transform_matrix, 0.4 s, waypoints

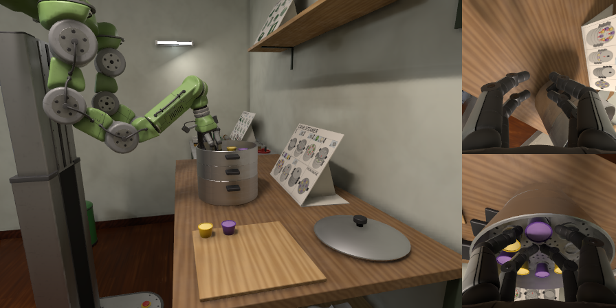R 481 -32 1031, 25 8 -97, -32 95 0, 51, tips 18 -33 147, 18 34 147, -18 8 147, -18 -8 147. L 512 270 1024, 32 -23 -92, 75 -53 40, 30, tips 18 23 147, 18 -23 146, -18 -23 147, -18 23 146. Base. Camera 365 -1035 1242, 18 96 -21, 98 -19 -2
right matrix: -0.915 -0.318 0.247 0.481 -0.308 0.948 0.080 -0.032 -0.260 -0.002 -0.966 1.031; gripper: 0.051; thumb: 0.018 -0.033 0.147; index: 0.018 0.034 0.147; middle: -0.018 0.008 0.147; ring: -0.018 -0.008 0.147
left matrix: 0.577 0.750 0.324 0.512 0.817 -0.527 -0.233 0.270 -0.004 0.399 -0.917 1.024; gripper: 0.030; thumb: 0.018 0.023 0.147; index: 0.018 -0.023 0.146; middle: -0.018 -0.023 0.147; ring: -0.018 0.023 0.146
base: 0.000 0.000 0.000

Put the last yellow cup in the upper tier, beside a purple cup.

right matrix: -0.921 -0.310 0.238 0.479 -0.300 0.951 0.076 -0.042 -0.250 -0.002 -0.968 1.069; index: 0.018 0.033 0.147
left matrix: 0.577 0.750 0.324 0.512 0.817 -0.528 -0.232 0.270 -0.003 0.398 -0.917 1.024; thumb: 0.018 0.024 0.147; ring: -0.018 0.024 0.146
